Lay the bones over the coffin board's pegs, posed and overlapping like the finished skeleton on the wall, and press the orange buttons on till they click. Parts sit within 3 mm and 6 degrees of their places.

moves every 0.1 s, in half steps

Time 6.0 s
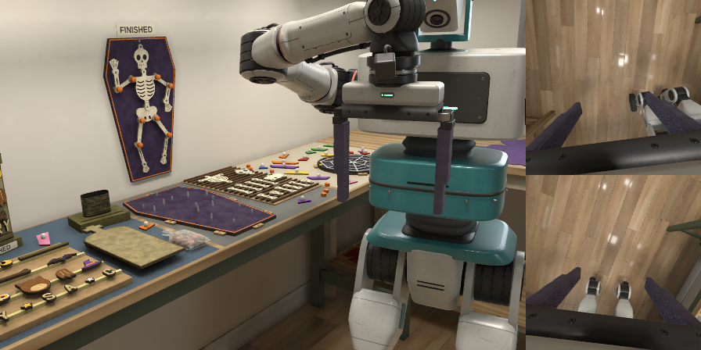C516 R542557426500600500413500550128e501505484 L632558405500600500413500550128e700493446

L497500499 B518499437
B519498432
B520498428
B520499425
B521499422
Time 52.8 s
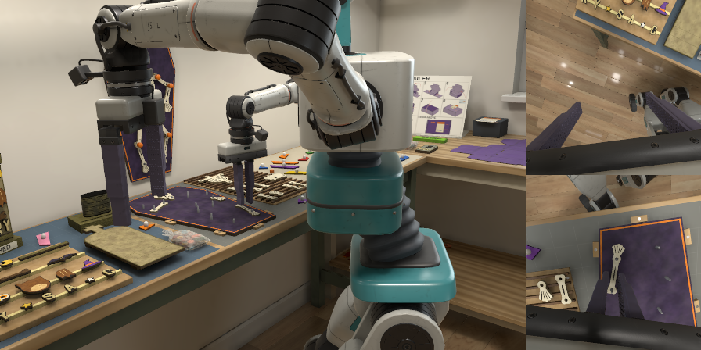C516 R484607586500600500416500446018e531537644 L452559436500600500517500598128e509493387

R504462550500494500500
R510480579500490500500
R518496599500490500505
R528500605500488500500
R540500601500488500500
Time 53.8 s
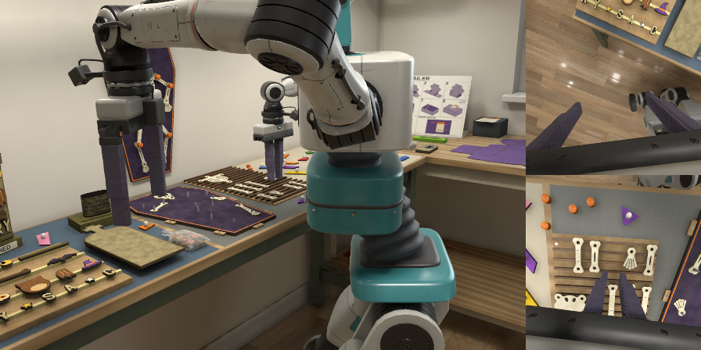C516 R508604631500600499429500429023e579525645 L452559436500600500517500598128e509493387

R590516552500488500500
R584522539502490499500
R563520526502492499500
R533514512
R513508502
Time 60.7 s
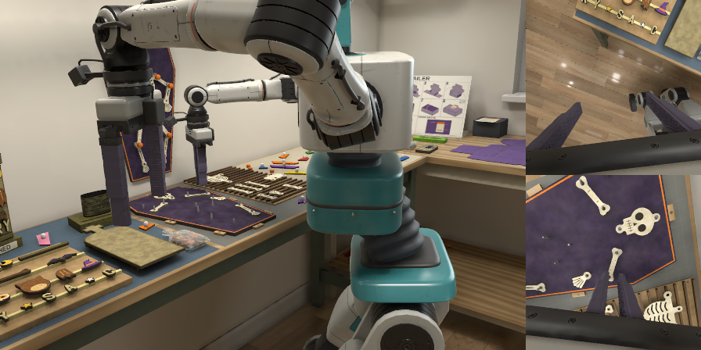C516 R451603625500600500454500589018e523535641 L452559436500600500517500598128e509493387

R578494558500418500540
R586502565499408498540
R590502568499404498540
R593500569500402500540
R592500567500400500540
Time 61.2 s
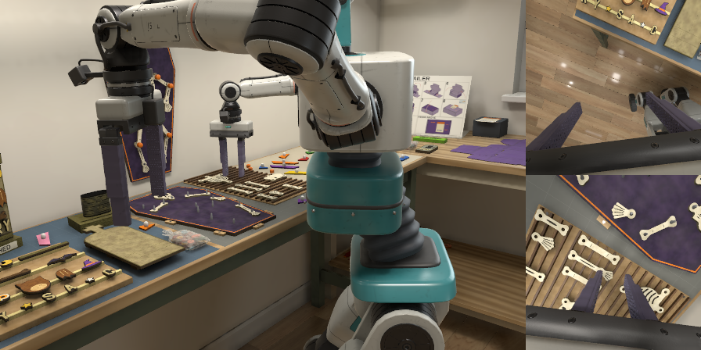C516 R475603643499600500402499521054e548532648 L452559436500600500517500598128e509493387

R592502567500400500540
R590506568500402500531
R590512568501402497500
R583518563501410497500
R568522552500426500500
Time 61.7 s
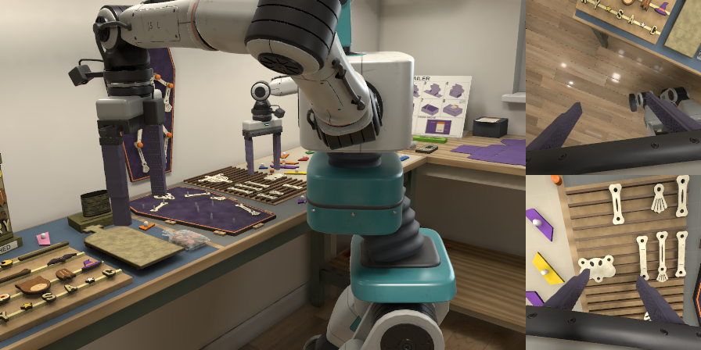C516 R499606660500600500421500439092e571527647 L452559436500600500517500598128e509493387

R548518536500448500500e537494492
R525512518502472499500e519500497
R508506507502488499500e506502499
hold
R500502500
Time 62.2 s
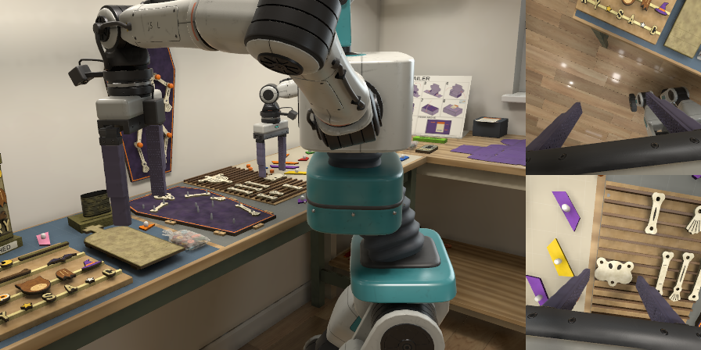C516 R504609664500600500435500424092e576526646 L452559436500600500517500598128e509493387

hold
hold
R502504499
R502510499
R502514499
R500514500
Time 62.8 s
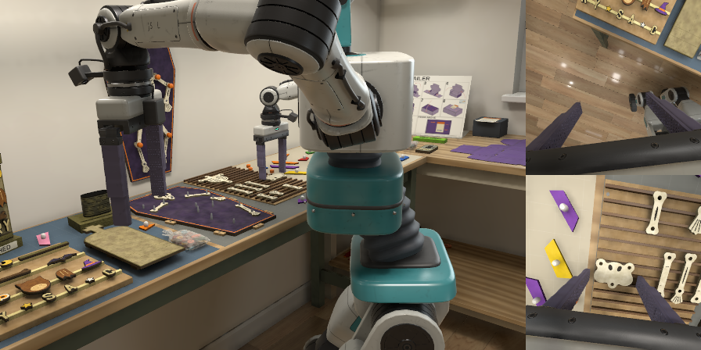C516 R504611664500600500435500424092e575526646 L452559436500600500517500598128e509493387

R500510500
hold
R500502500
R500500500498500501479
R500500500
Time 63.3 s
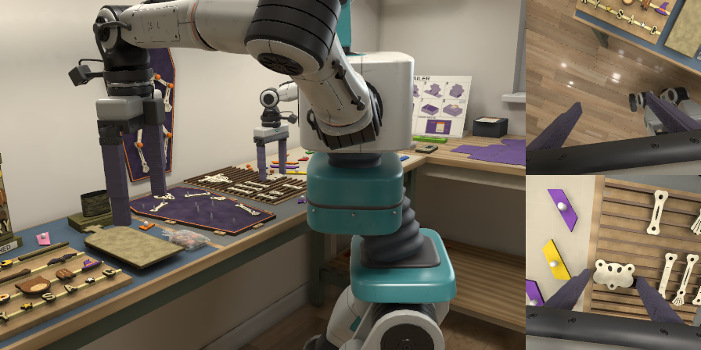C516 R504612664500600500435500424092e575526646 L452559436500600500517500598128e509493387

hold
hold
hold
hold
R500500500502500499493
hold
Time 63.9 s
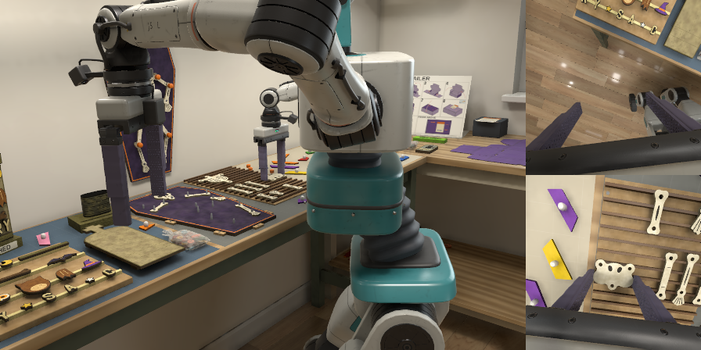C516 R504612664500600500434500424077e575526646 L452559436500600500517500598128e509493387

R500500500500500500504
hold
hold
hold
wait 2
R500486500
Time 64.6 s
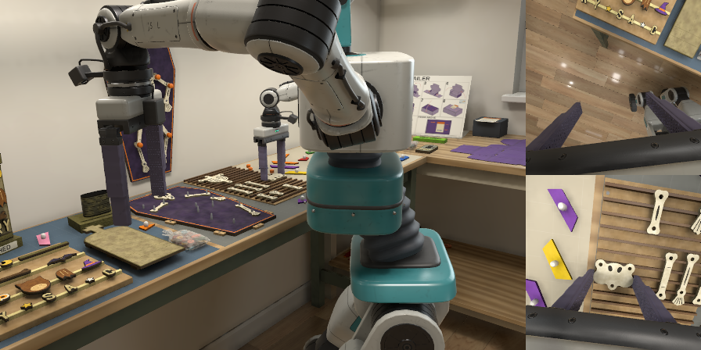C516 R504612664500600500434500424077e575526646 L452559436500600500517500598128e509493387

R499472498
R492460489
R480458474
R462472450
R447490429
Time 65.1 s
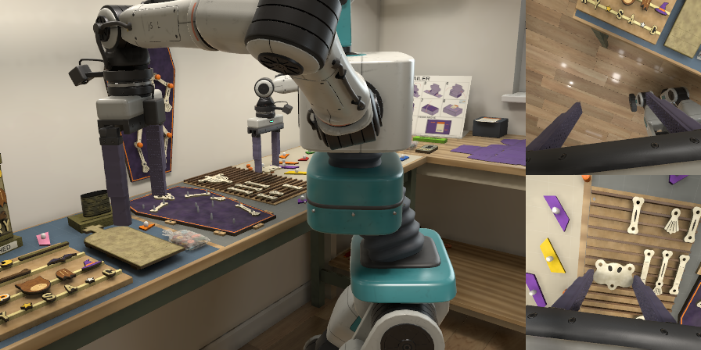C516 R500603658500600500434500424077e574526646 L452558436500600500517500598128e509493387

R435498415
R431500407
R429500404
R429502404e414514504
R427502405
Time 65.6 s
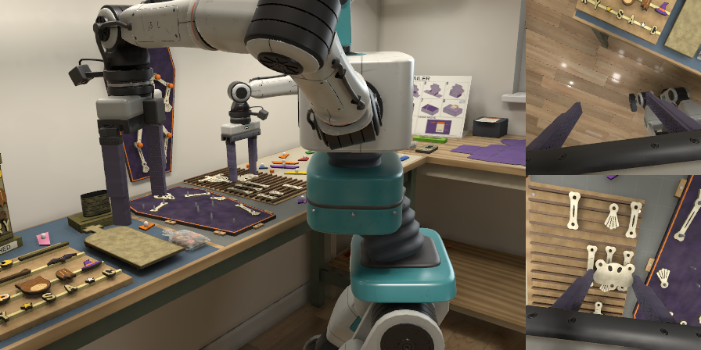C516 R479603630500600501434501424077e554531649 L452558436500600500518500598128e509493387

R427498405
R430500406
R428502407
R428506407
R431510407e404510460
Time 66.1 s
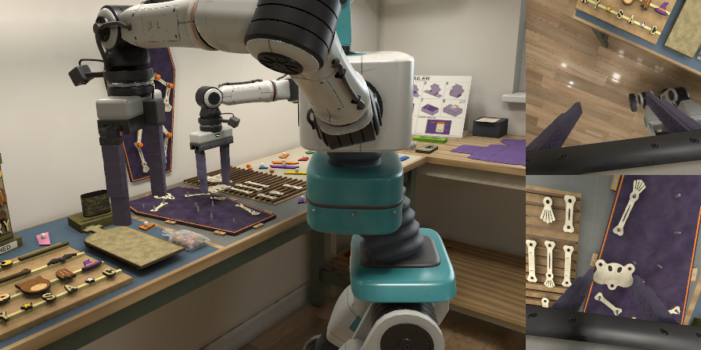C516 R460604604501600500434501424077e527535643 L452559436500600500517500598128e509493387

R440514421e420508460
R454514438e441510465
R474512464e469508480
R488508486e490500494
R496504497e496502497
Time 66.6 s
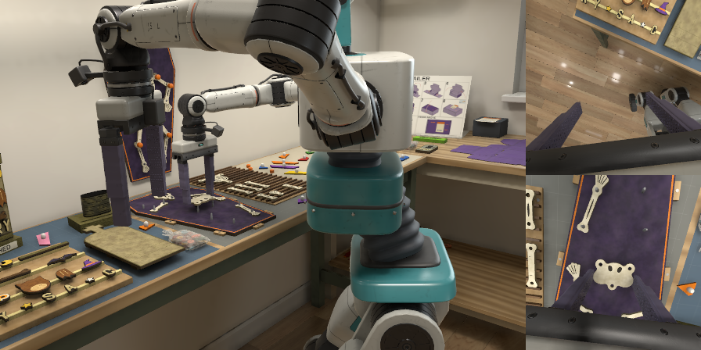C516 R451607593500600500434500424077e513537635 L452559436500600500517500598128e509493387

hold
R500500500
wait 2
R502500499
R502502499
R502508499
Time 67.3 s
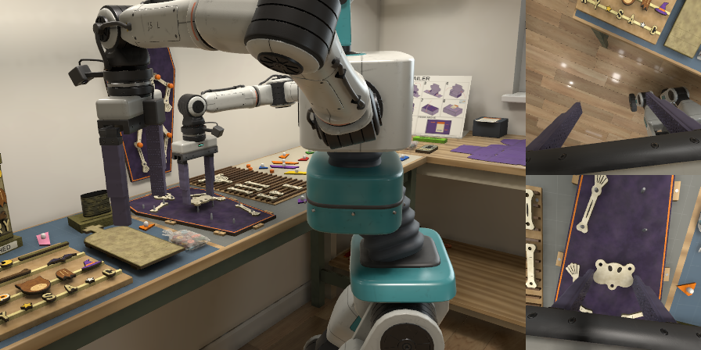C516 R451607593500600500435500424077e513537635 L452559436500600500517500598128e509493387

R500512500
R500514500
R500514500
R500514500
R500514500
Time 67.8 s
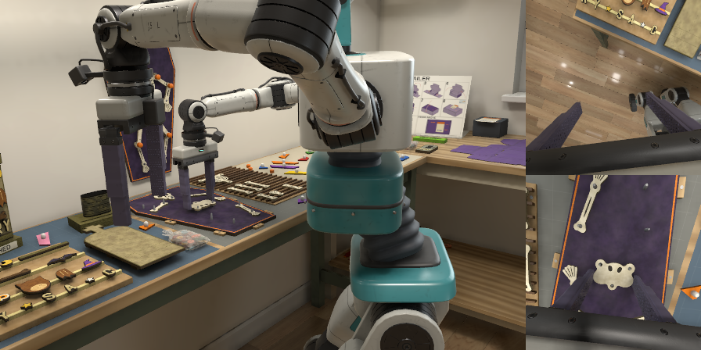C516 R451611593500600500434500424077e513539635 L452559436500600500517500598128e509493387

R500512500
R500508500
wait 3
R500500500500500500510
R500500500500500500509
hold
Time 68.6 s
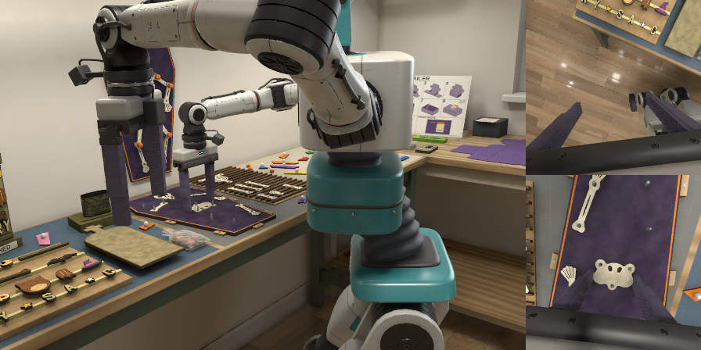C516 R451612593500600500435500424077e513540635 L452559436500600500517500598128e509493387

hold
hold
hold
R500492500
R500478500
R505464506
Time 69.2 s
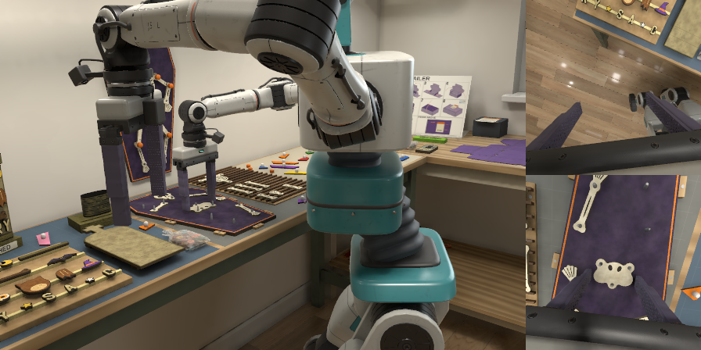C516 R451610593500600500435500424086e513539635 L452559436500600500517500598128e509493387

R516456518
R532462540
R556482563
R570496581500500500460
R577502591499500498460
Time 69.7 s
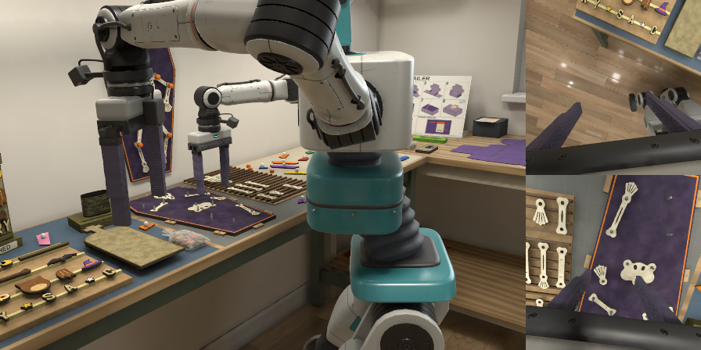C516 R462603606499600500434500424086e528535643 L452559436500600500517500598128e509493387

R581506593499500498460
R582512592500500500460
R575516587500500500466
R564520575
R545520551
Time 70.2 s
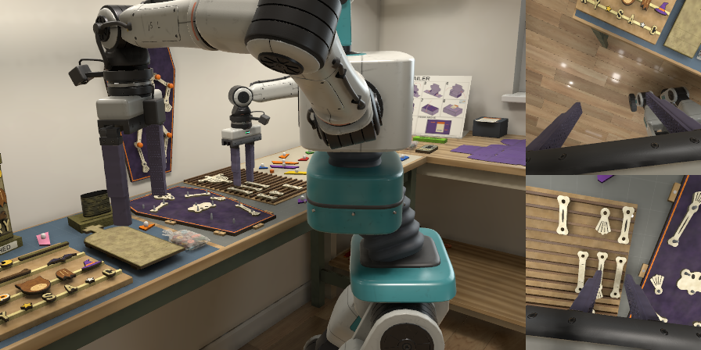C516 R483606630499600499435499424040e556531649 L452558436500600500517500598128e509493387

R523516526
R507508510
hold
hold
R500500500
hold
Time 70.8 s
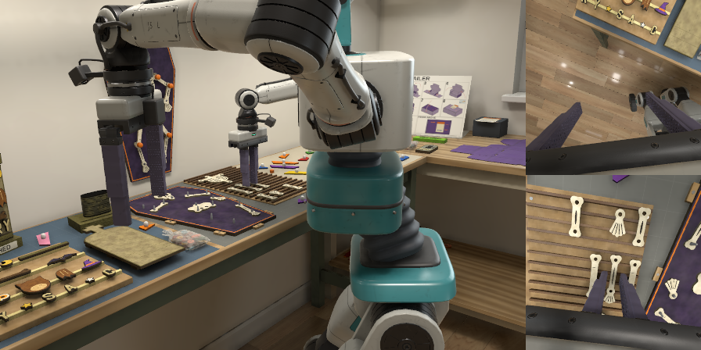C516 R486609633500600500435500424024e559530649 L452559436500600500517500598128e509493387

R500504500
R500508500
R502512499
R500514500
R500512500
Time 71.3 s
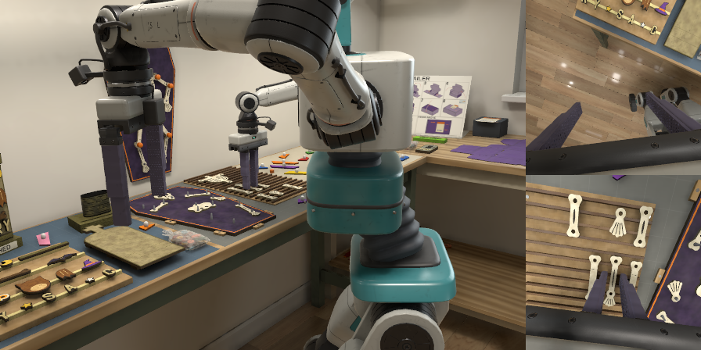C516 R486611633500600500435500424024e559531649 L452559436500600500517500598128e509493387

R500506500
R500504500
R500502500500502500482
hold
R500500500500500500500
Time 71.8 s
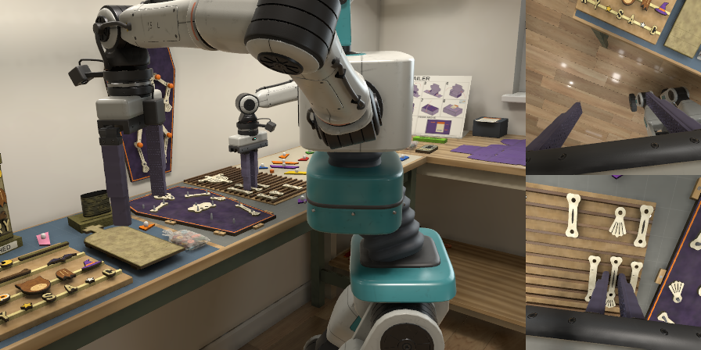C516 R486612633500600500434500425010e559531649 L452559436500600500517500598128e509493387

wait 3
R500500500500500500496
hold
hold
R500486500
R499470498500502500500
R498460492500512500500
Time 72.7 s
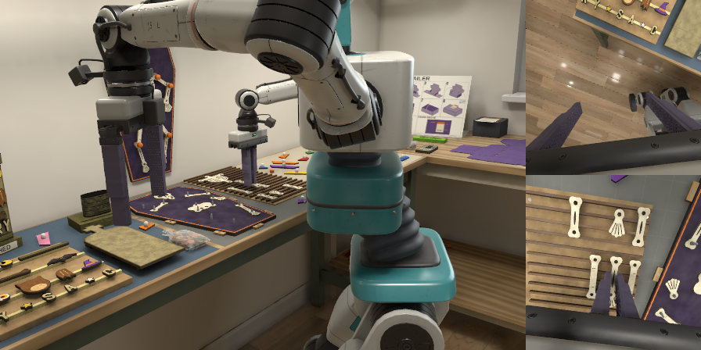C516 R486608633500600500433500426010e559530649 L452559436500600500517500598128e509493387

R495458478500526500500
R490472455500550500500
R485490438499574498500
R482500426499588498500e454504502
R481502422500594500500
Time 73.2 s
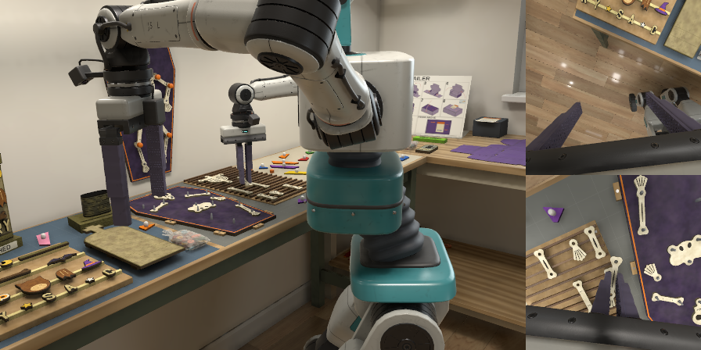C516 R482603618500600500402500478010e553531649 L452559436500600500517500598128e509493387

R481500420500598500500
R481500420500600500500
R481500420500598500500
R481500417498598501500
R482500419497598499500
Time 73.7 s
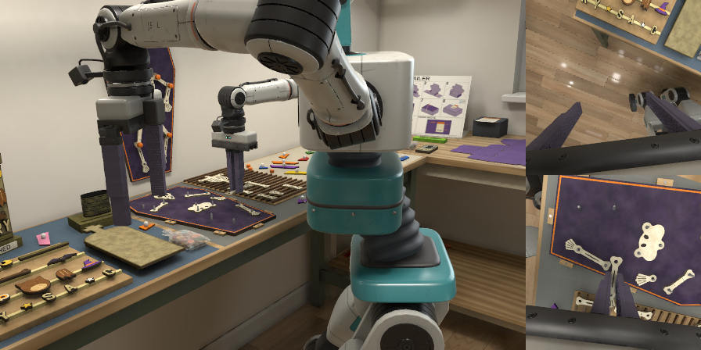C516 R477603596500600500424500564010e536535646 L452559436500600500517500598128e509493387

R481500420497598499500e431510475
R481502420500598500500e429506472
R481502420500598500500
R481506420500598500500
R482510423498596501500
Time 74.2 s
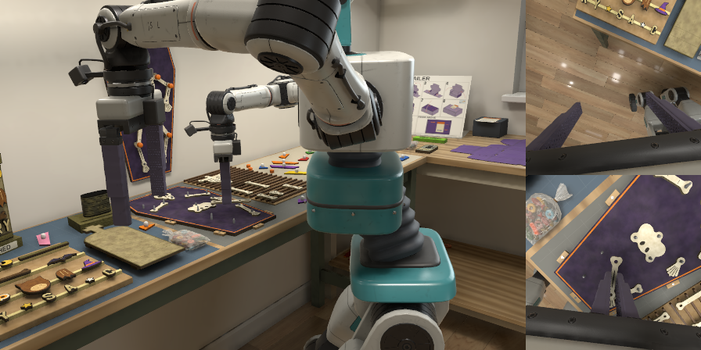C516 R472604574500600501505499600010e516538637 L452559436500600500517500598128e509493387

R485514433498584501500
R488514447498566501500
R492512468498540501500
R495508487500518500500
hold
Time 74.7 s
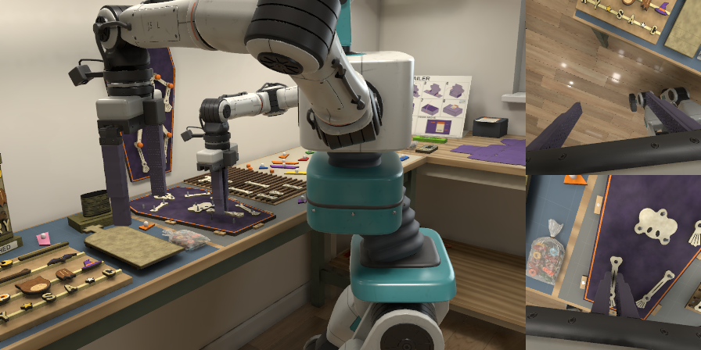C516 R470607564500600500545500589010e506543629 L452559436500600500517500598128e509493387

R500500500
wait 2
R500502500
hold
R500508500
R500512500
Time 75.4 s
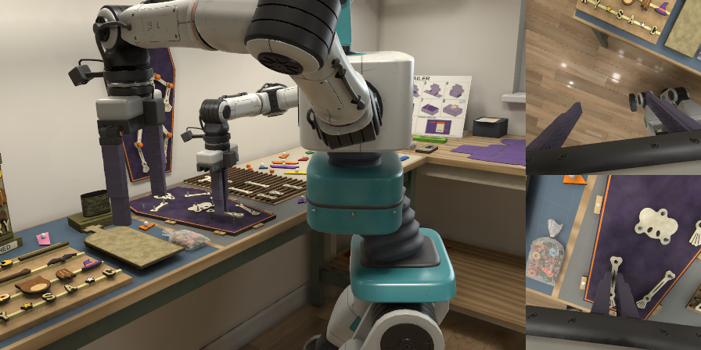C516 R470608564500600500545500589010e506543629 L452559436500600500517500598128e509493387

R501514502
R500514500
R500514500
R500514500
R500512500
